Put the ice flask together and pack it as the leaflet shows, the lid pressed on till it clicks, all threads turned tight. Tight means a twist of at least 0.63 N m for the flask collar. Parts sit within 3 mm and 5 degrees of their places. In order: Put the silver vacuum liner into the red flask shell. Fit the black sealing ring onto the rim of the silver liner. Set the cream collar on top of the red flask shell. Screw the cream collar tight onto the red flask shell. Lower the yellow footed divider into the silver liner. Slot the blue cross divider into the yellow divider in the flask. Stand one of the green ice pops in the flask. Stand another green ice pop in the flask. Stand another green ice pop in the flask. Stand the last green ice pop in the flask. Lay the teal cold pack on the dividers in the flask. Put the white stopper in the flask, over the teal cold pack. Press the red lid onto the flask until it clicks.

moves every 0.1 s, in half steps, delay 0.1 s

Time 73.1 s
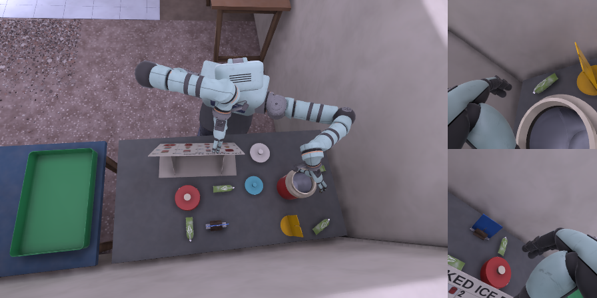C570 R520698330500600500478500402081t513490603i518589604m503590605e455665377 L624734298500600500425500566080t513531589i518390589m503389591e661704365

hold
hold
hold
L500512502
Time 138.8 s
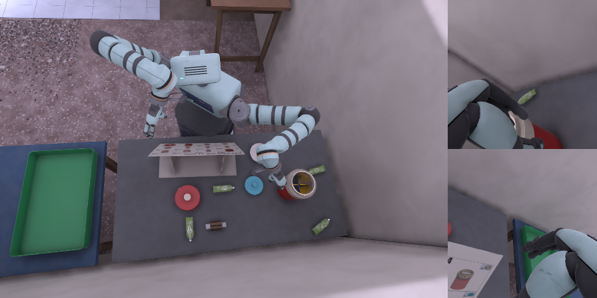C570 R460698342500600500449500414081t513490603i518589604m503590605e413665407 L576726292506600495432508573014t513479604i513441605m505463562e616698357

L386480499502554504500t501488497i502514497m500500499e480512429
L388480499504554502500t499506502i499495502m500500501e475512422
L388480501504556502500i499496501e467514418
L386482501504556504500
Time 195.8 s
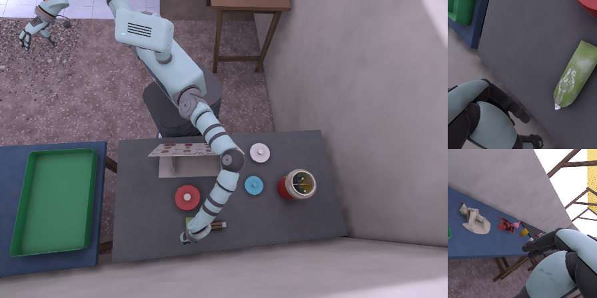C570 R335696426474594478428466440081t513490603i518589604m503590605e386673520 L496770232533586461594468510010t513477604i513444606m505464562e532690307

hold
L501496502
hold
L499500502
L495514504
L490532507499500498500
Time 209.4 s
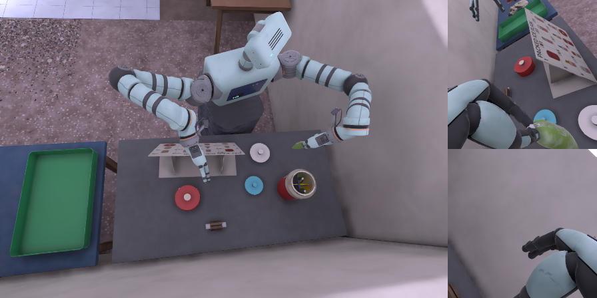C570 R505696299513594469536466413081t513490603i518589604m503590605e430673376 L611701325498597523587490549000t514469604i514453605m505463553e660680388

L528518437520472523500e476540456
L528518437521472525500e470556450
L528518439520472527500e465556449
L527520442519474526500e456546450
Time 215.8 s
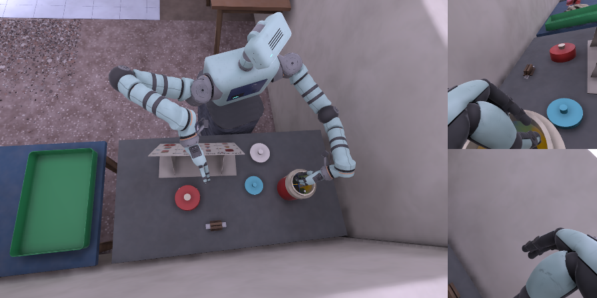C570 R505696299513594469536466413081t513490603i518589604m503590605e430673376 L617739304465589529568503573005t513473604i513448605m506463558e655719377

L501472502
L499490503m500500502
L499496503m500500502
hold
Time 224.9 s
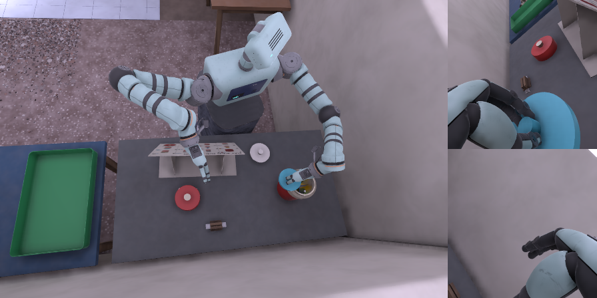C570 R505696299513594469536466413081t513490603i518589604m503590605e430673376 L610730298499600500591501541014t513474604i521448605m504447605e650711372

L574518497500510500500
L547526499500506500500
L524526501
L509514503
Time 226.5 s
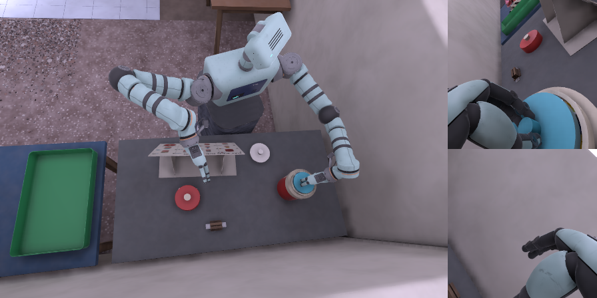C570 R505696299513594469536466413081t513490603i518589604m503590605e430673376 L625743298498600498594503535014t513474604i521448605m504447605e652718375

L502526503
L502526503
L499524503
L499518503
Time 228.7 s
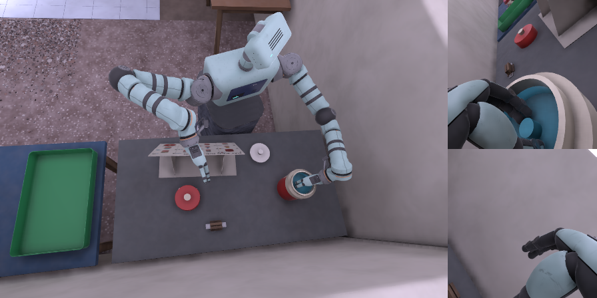C570 R505696299513594469536466413081t513490603i518589604m503590605e430673376 L625753298498600498594503535030t512482605i520440605m505440606e652723376

L501472502
L502456503
L500442504
L499434503
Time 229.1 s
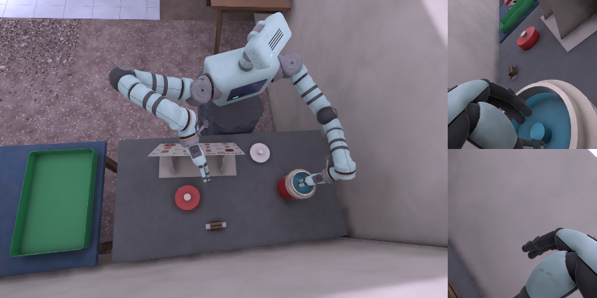C570 R505696299513594469536466413081t513490603i518589604m503590605e430673376 L625744298498600498594503535030t512482605i520439605m505440606e652718375

L499432503
L500438504
L502454503
L501470502
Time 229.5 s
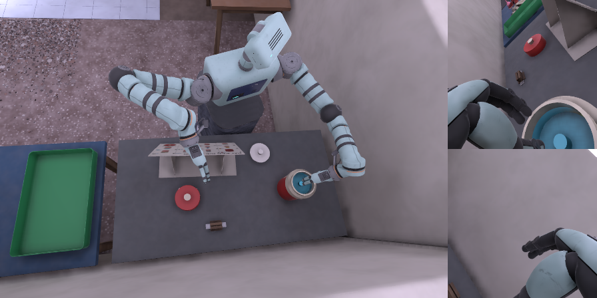C570 R505696299513594469536466413081t513490603i518589604m503590605e430673376 L625732298498600498594503535030t512482605i520439605m505440606e651711373

L499486503
hold
hold
hold
L490508518t500504500i500496500m500495500
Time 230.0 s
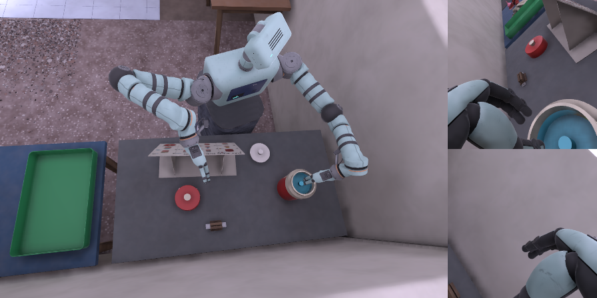C570 R505696299513594469536466413081t513490603i518589604m503590605e430673376 L625730298498600498594503535030t512482605i520439605m505440606e651710373

L478520536t500506500i500493500m500493500
L466532555502500499500i500494500
L457542570502500499500
L448550581
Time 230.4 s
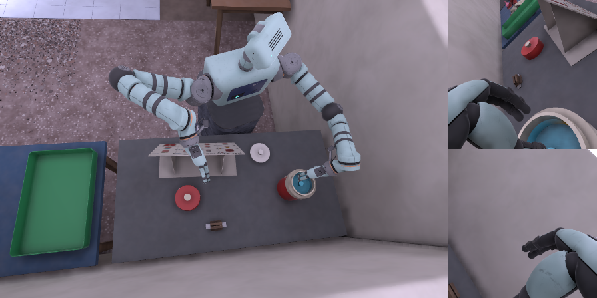C570 R505696299513594469536466413081t513490603i518589604m503590605e430673376 L619736306499600498594502535041t512487605i520434605m506433606e659719381

L441556590
L440560591503500501500
L440560591
L440558591502500499500
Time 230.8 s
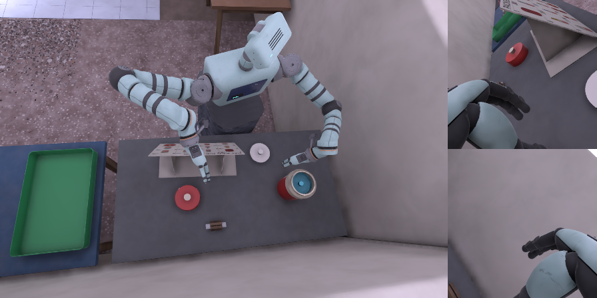C570 R505696299513594469536466413081t513490603i518589604m503590605e430673376 L606749325499600498593501536042t512488605i520433605m506433606e665730392

L441558590e502550537
L447552580503500501500
L455542567
L466530551503502501500
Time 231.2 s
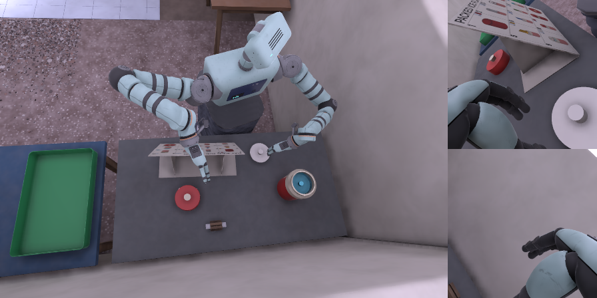C570 R505696299513594469536466413081t513490603i518589604m503590605e430673376 L594762344500600499593500536042t512488605i520433605m506433606e665739400

L478520536
L489508519
L497500507
hold
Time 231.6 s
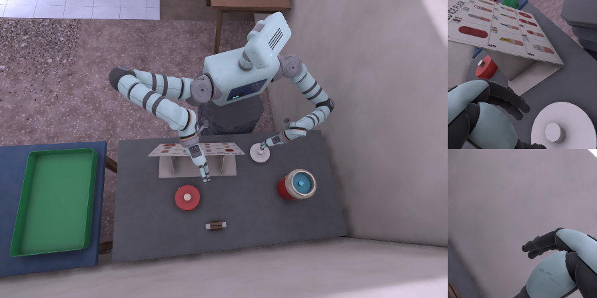C570 R505696299513594469536466413081t513490603i518589604m503590605e430673376 L589766350500600500594500535042t512488605i520433605m506433606e665741401

hold
L496516500
L491534497
L487548494
L485556495e475546509
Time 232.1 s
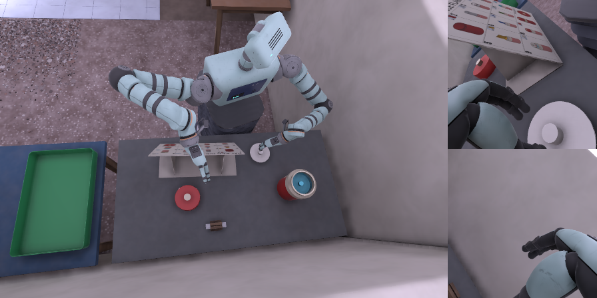C570 R505696299513594469536466413081t513490603i518589604m503590605e430673376 L588770349500600500594500535042t512488605i520433605m506433606e664744401

L489552498e477542512
L494542499e483530511
L497534499
L501528502
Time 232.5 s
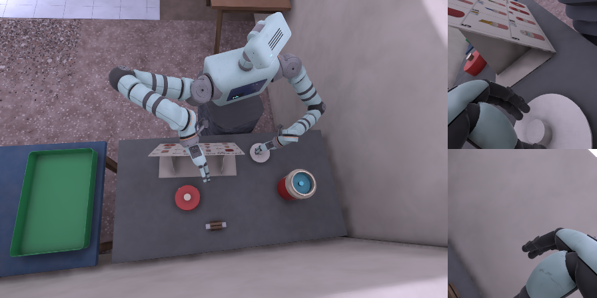C570 R505696299513594469536466413081t513490603i518589604m503590605e430673376 L586783348500600500594500535042t512488605i520433605m506433606e658754404

L499514503
hold
hold
Lt501496500i500503500m500503500
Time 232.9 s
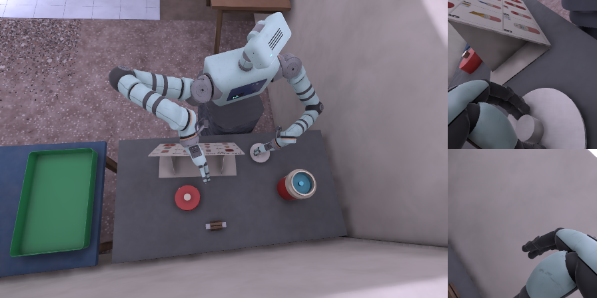C570 R505696299513594469536466413081t513490603i518589604m503590605e430673376 L586786348500600500594500535042t512488605i520433605m506433606e658755405

Lt501494500i500505500m500506500
Li500505500
Lt500495500i500505500m500506500
Lt500495500i500505500m500506500
Li500505500m500506500
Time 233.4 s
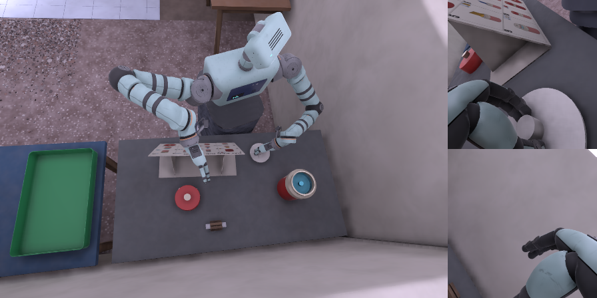C570 R505696299513594469536466413081t513490603i518589604m503590605e430673376 L586786348500600500594500535030t513482605i520439605m505440606e658755405

Lt500495500i500506500m500506500
L501498502t500499500i500506500m500501500
Li500506500
Lt500494498i500502499m500504498
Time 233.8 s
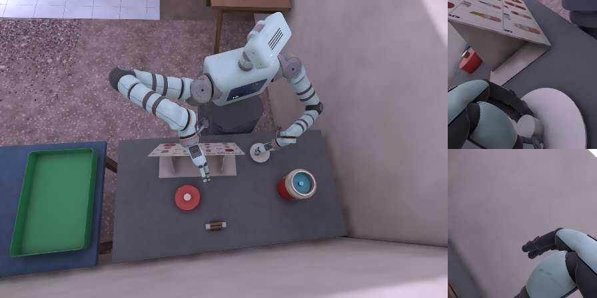C570 R505696299513594469536466413081t513490603i518589604m503590605e430673376 L586786348500600500594500535024t513480605i520444606m506443606e658755405

Lt501486496i499504498m500507497
Lt501487497i499503498m500506498
Lt501487497i499505498m499506498
Lt501487497i499506499m499507498
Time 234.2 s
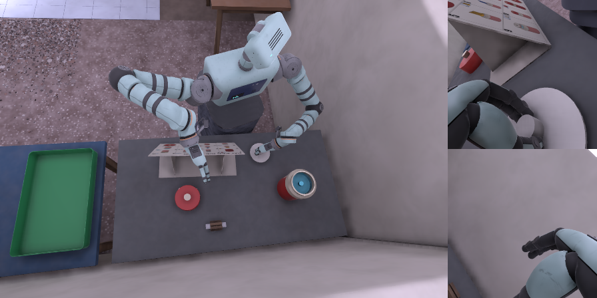C570 R505696299513594469536466413081t513490603i518589604m503590605e430673376 L586786348500600500594500535022t513479604i520444605m506444605e658755405

Lt501486497
hold
Lt501486496i499507498
L501494502t501485496
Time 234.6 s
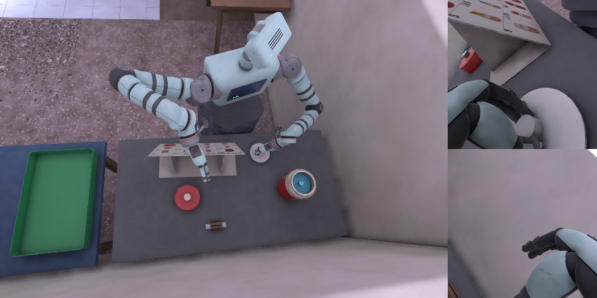C570 R505696299513594469536466413081t513490603i518589604m503590605e430673376 L586786348500600500594500535021t513478605i520444606m505444605e658755405

L501476502m500508497
L501452502
L502426499
L503406498
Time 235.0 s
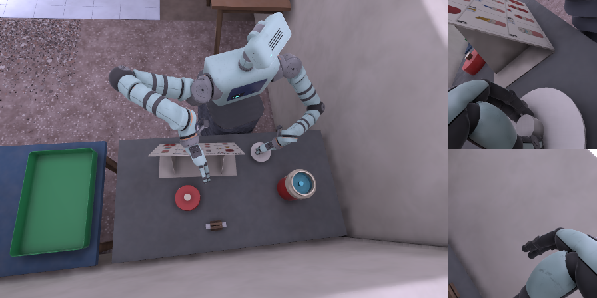C570 R505696299513594469536466413081t513490603i518589604m503590605e430673376 L586779348500600500594500535021t513478605i520444605m505444605e661749401

L503392498t501484495i499508498e518434462
L503384498t501482494i499509497m500509496e516428461
L503382498500498500500e514420462
L505382497e510416467
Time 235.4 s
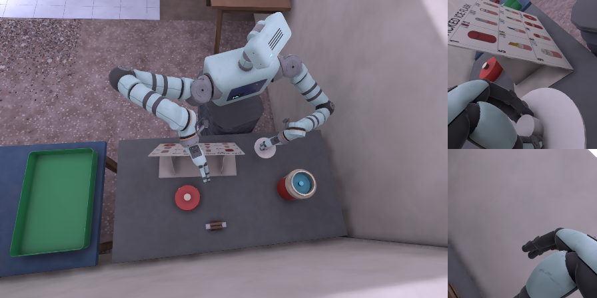C570 R505696299513594469536466413081t513490603i518589604m503590605e430673376 L587755347500600500593500536021t513478604i520445605m505444605e664732393

L511394491t501482495m500509497
L519408478
L533432459
L547454444
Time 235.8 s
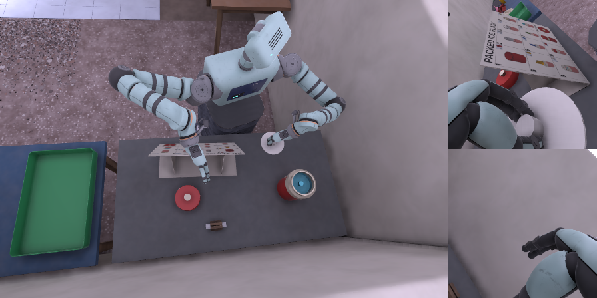C570 R505696299513594469536466413081t513490603i518589604m503590605e430673376 L590733342500600500593500536021t513478604i520445605m505445605e665717388

L559476426
L569492415e484502479
L571498411
L571500411
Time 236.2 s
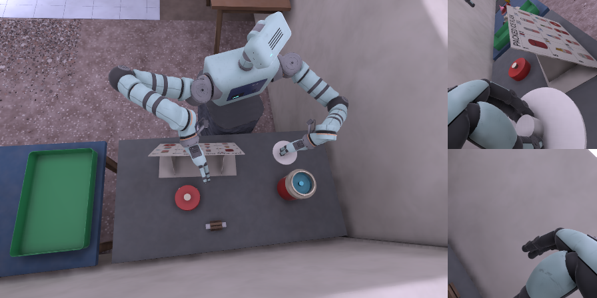C570 R505696299513594469536466413081t513490603i518589604m503590605e430673376 L603729325500600501593500536021t513478604i520445605m505445605e662715384

L573498410
L570500412
L559510426
L547520444
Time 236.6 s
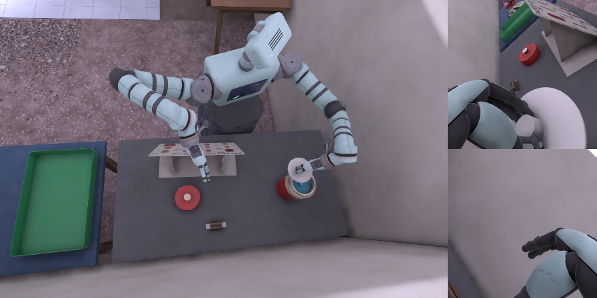C570 R505696299513594469536466413081t513490603i518589604m503590605e430673376 L619729305499600501593501536021t513478604i520445605m505445605e654711376

L529526464
L515528483
L508518495
hold
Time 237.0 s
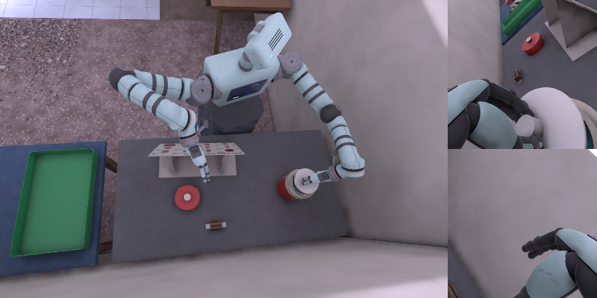C570 R505696299513594469536466413081t513490603i518589604m503590605e430673376 L624735297500600500593500536021t513478604i520445605m505445605e650712372

hold
hold
L499506506497500499500
L499514506496500498500
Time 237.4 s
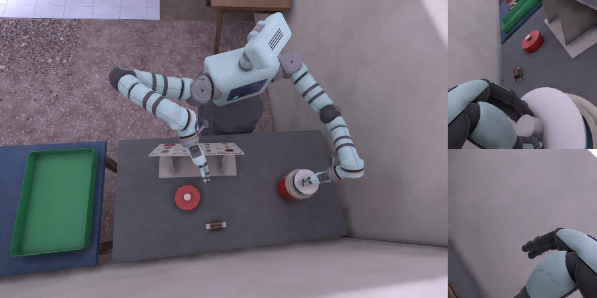C570 R505696299513594469536466413081t513490603i518589604m503590605e430673376 L624736297500600499593500536021t513478604i520445605m505445605e651713373

L500516504
L500512504
L500506504
hold
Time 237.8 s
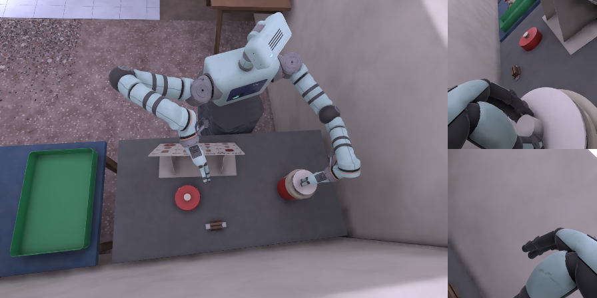C570 R505696299513594469536466413081t513490603i518589604m503590605e430673376 L624739298501600498593499536021t513478604i520445605m505445605e651715374

hold
L499498503
L501502502
L501508502
L502512503
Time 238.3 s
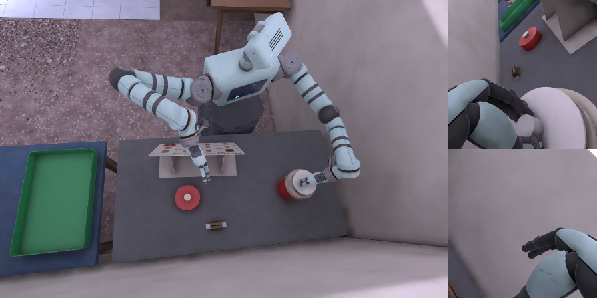C570 R505696299513594469536466413081t513490603i518589604m503590605e430673376 L624740298501600498593500536021t513478604i520445605m505445605e651716374

L502516503
L501518502
L501518502
L502518503
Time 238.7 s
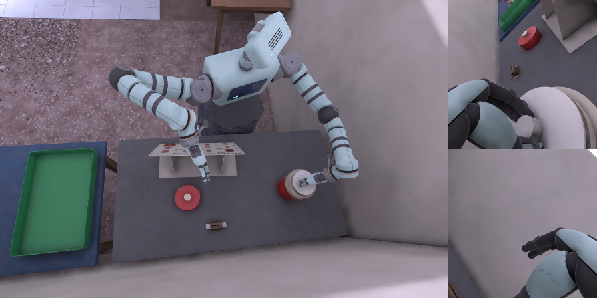C570 R505696299513594469536466413081t513490603i518589604m503590605e430673376 L624742298501600498593500536021t512479605i520446605m505445605e651717374

L501518502t503482494i498507498
L501518502
L501518502
L501518502
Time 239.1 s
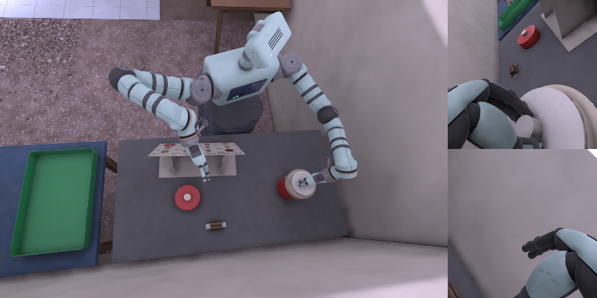C570 R504696299513594469536466413081t513490603i518589604m503590605e430673376 L624743298501600498593500536021t512479604i520446605m505445605e651718374

L501522502
L503524501
hold
L504526502
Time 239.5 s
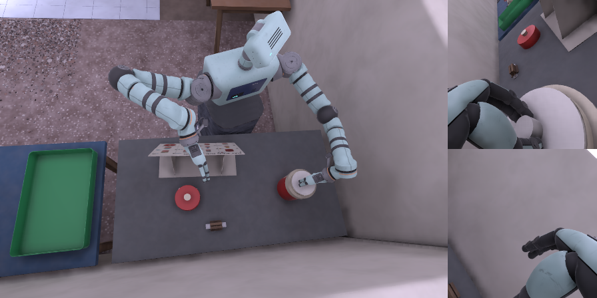C570 R504696299513594469536466413081t513490603i518589604m503590605e430673376 L624743298501600498593500536021t512479604i519446604m505445605e651718374

hold
L503528501
hold
L504526502
hold
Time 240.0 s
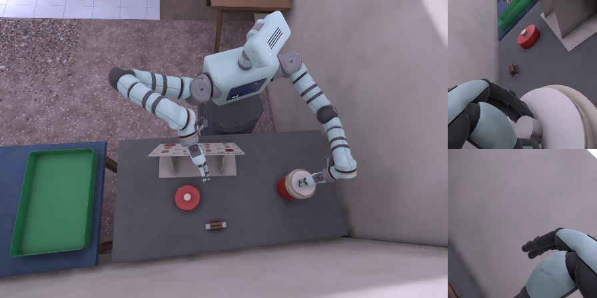C570 R504696299513594469536466413081t513490603i518589604m503590605e430673375 L624743298501600498593499536021t512480604i519446604m505446605e651718374

hold
hold
L503498501
L503500501t502485497i500505499m500506498
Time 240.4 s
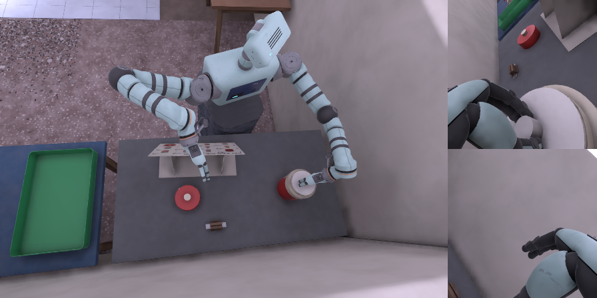C570 R504696299513594469536466413081t513490603i518589604m503590605e430673376 L624743298502600499593499536021t512479604i519446605m505445605e651718373

Lt500495499i500502499m500502499
Lt499501500i499500500m500499500
Lt499502500i499499500m500499500
L502500503t499502500i499499500m500498500
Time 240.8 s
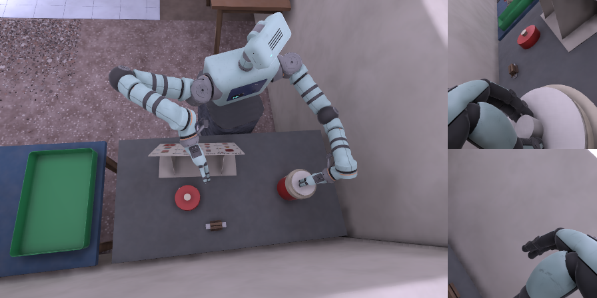C570 R505695299513594469536466413081t513490603i518589604m503590605e430673376 L624743298501600498593499536024t512481604i519444605m505444605e651718374

Lt499502500i500498500m500498500
Lt500506500i500494500m500492500
Lt500507500i500491500m500491500
Lt501507500i501490500m500491500
Li501491500m500493500
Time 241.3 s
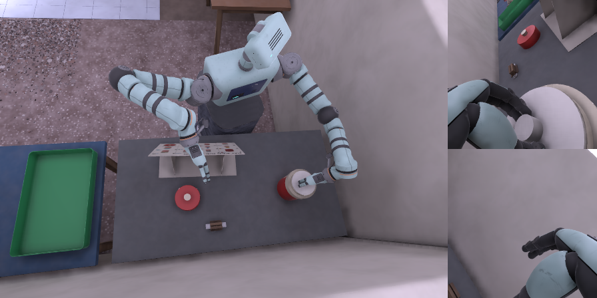C570 R505696299513594469536466413081t513490603i518589604m503590605e430673376 L625743298501600498593500536038t512487604i519437604m505436605e651718374

L499496503t501500500i501493501m500495500
L499480503t500498500
L499460503i500501501m500501501
L500442504i500504500m500503500
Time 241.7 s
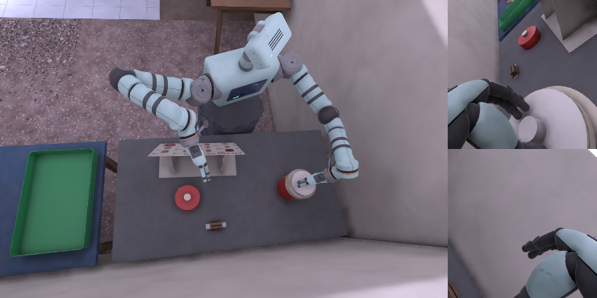C570 R505696299513594469536466413081t513490603i518589604m503590605e430673376 L624739297501600498593499536043t513487604i520431605m505431605e651715374

L500432504m500504500
L501440502i500503500
L501454502
L499474503
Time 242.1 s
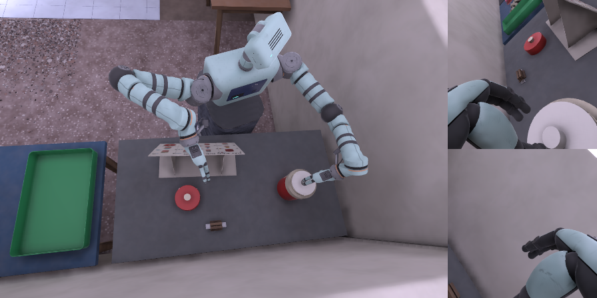C570 R505696299513594469536466413081t513490603i518589604m503590605e430673376 L625728297501600498593499536039t513487604i520435605m505435605e650709372

hold
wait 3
L500498504
hold
hold
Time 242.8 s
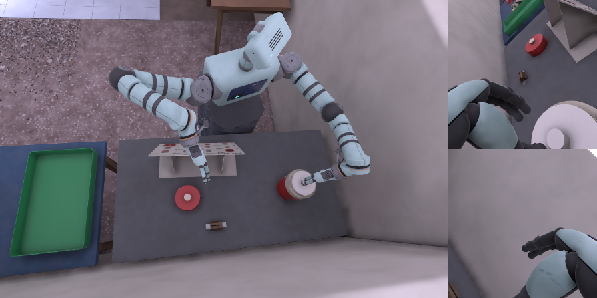C570 R505696299513594469536466413081t513490603i518589604m503590605e430673376 L624726298501600498593499536039t513487604i520435606m505435605e650707372

L501488509500492500500
L503476515500482500500
L505464523498472501500
L507454529498464501500
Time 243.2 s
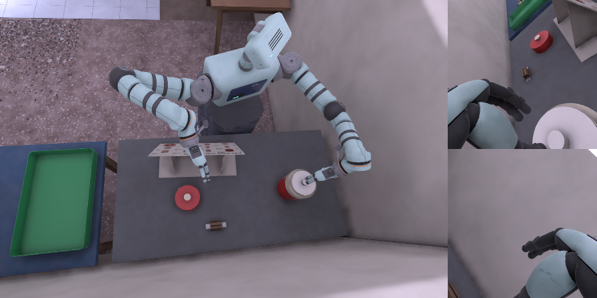C570 R505696299513594469536466413081t513490603i518589604m503590605e430673376 L625722300501600498588500548039t513487604i520435606m505435605e655706376

L509444532501456502500
L508436535501450502500
L507434536501448502500
L507434536501448502500
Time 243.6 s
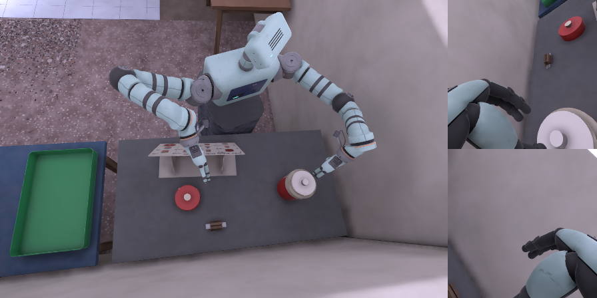C570 R505696299513594469536466413081t513490603i518589604m503590605e430673376 L627709307502600499564500576039t513487604i520435606m505435605e663699385

L508436535501450502500
L508434535501450502500
L507434536500448500500
L507434536500448500500
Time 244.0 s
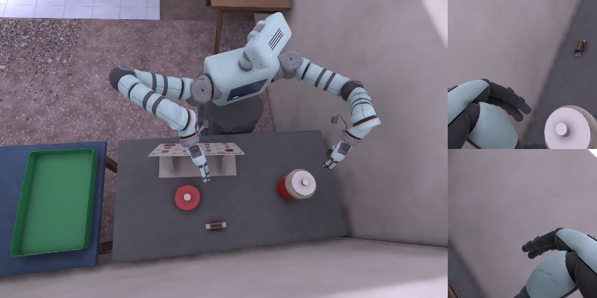C570 R505696299513594469536466413081t513490603i518589604m503590605e430673376 L628695315501600500530500595039t513487604i520435606m505435605e666687392

L508434535499448503500
L507436533499450503500
L505446530500458500500
L505454526500464500500
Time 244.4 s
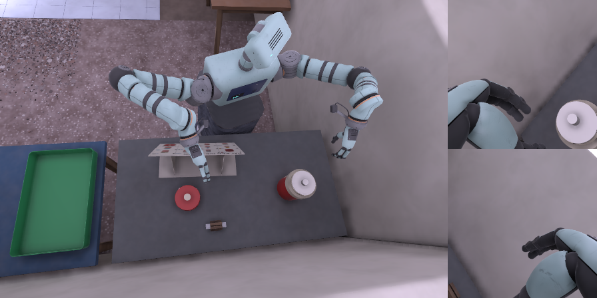C570 R505696299513594469536466413081t513490603i518589604m503590605e430673376 L630683321500600500497500600039t513487604i520435606m505435605e665677397

L505464518500474500500
L503476515500482500500
L501488509
L500494504500498500500
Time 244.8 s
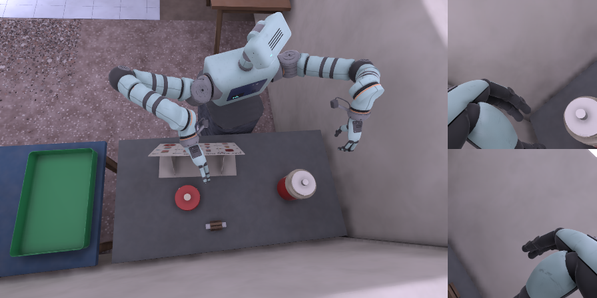C570 R505696299513594469536466413081t513490603i518589604m503590605e430673376 L630676324500600500478500598039t513487604i520435606m505435605e663669400

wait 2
E498500
E481500
E452500
E420500
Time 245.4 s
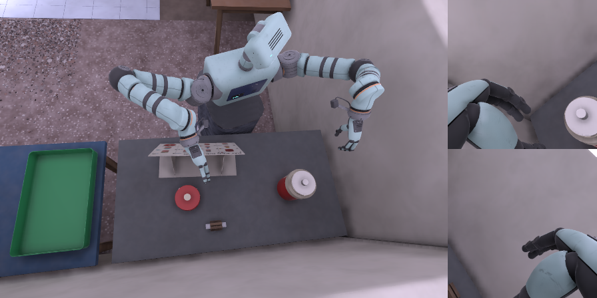C570 R505696299513594469536466413081t513490603i518589604m503590605e430673376 L630676324500600500478500598039t513487604i520435606m505435605e663669400

E398500
E395500
E411500
E442500
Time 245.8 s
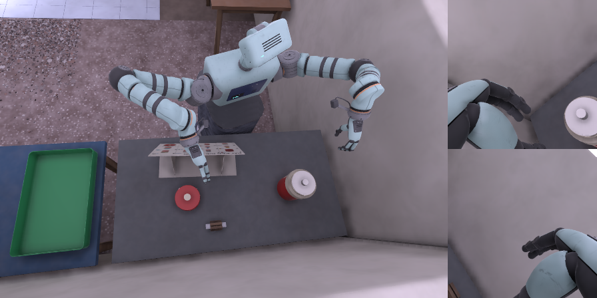C570 R505696299513594469536466413081t513490603i518589604m503590605e430673376 L630676324500600500478500598039t513487604i520435606m505435605e663669400

hold
hold
hold
hold
